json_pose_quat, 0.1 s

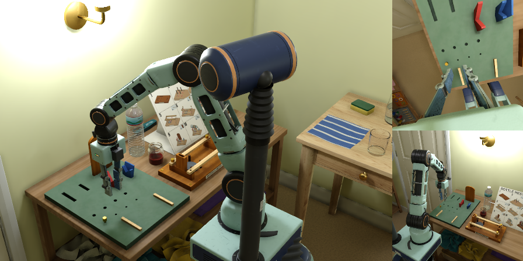R 455 127 927, 0 0 -100, 0 -100 0, 30. Base. Camera -569 975 1964, 53 -66 -53, -78 -62 0
{"arm": {"position": [0.455, 0.127, 0.927], "rotation": [0.002, 1.000, 0.000, -0.001], "gripper": 0.030}, "base": [0.000, 0.000, 0.000]}

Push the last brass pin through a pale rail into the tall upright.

{"arm": {"position": [0.460, 0.164, 0.901], "rotation": [-0.002, 1.000, 0.000, 0.001]}}
